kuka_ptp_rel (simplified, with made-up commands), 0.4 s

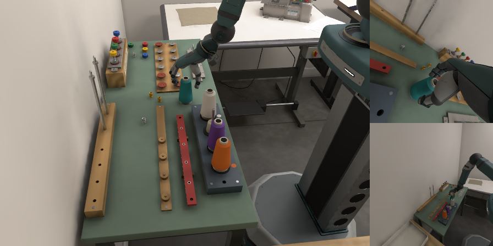R joints 23 48 118 -23 0, 536 -189 913, 0 0 -100, 92 -40 0, 62, tips 15 8 125, 21 85 125, 4 85 125. Torso joints 772. Base. Camera 669 683 1513, -11 -74 -67, -99 14 0

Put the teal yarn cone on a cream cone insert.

PTP_REL {A1 0.00, A2 0.03, A3 -0.05, A4 0.04, A5 0.00}
GRIP(47.9)
SET_thumb({thumb_x 0.9, thumb_y 10.3, thumb_z 0.0})
SET_index({index_x 1.0, index_y -4.2, index_z 0.5})
SET_middle({middle_x -0.5, middle_y -4.6, middle_z 0.5})
